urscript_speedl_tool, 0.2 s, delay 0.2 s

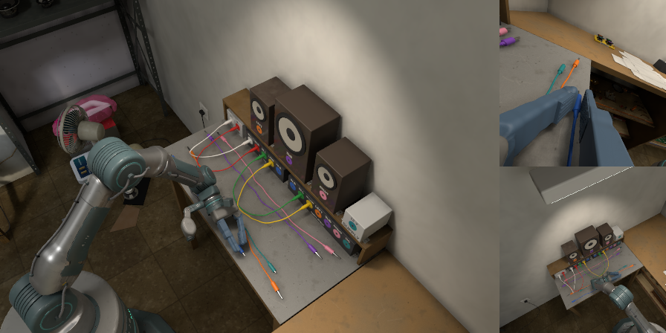R -71 1132 580, 48 37 -80, -83 -12 -55, 10. Base. Camera 1167, -2 78 62, 100 3 0

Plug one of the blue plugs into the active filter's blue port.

speedl(in_tool([0.274, -0.052, -0.031, 0.44, 0.04, 0.39]), a=5)
rq_move(255)
set_base([0.000, 0.000, 0.00])
